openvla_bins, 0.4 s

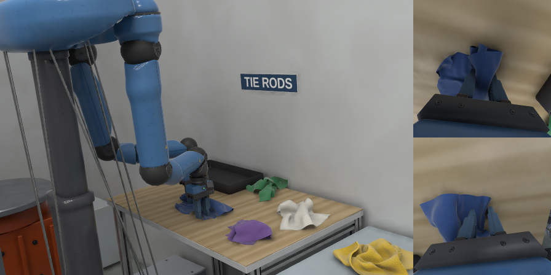R -16 289 1815, 9 97 21, -79 20 -58, 27. L -52 254 1973, 10 97 22, 79 -21 58, 31. Base. Camera 1544, -9 -97 -22

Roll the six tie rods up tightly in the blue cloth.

129 130 129 129 128 127 60 128 128 128 128 128 128 70 128 128 128
